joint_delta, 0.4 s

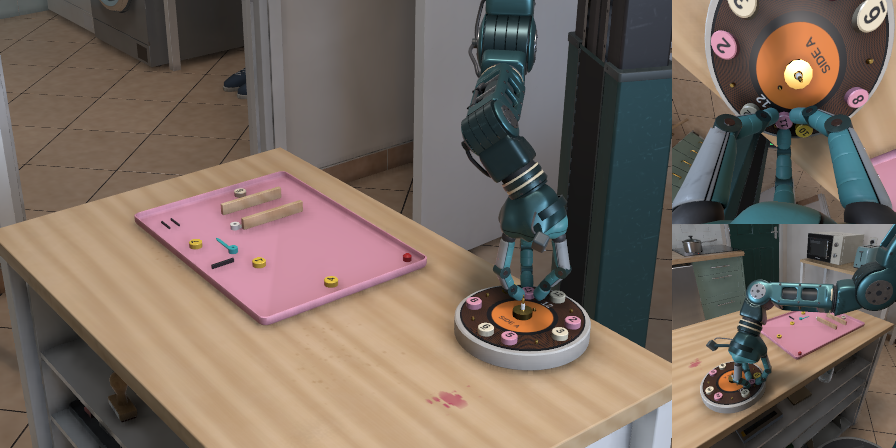R joints -67 15 73 39 -76 105, 175 405 45, 0 1 -100, 73 -68 -1, 18, tips 0 -16 152, 14 8 152, -17 10 152. Torso joints 800. Base. Camera 684 1746 860, -15 -88 -45, -98 18 -2

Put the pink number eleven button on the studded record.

R499493543491460514485t500504499i497499499m504497499 B500500500
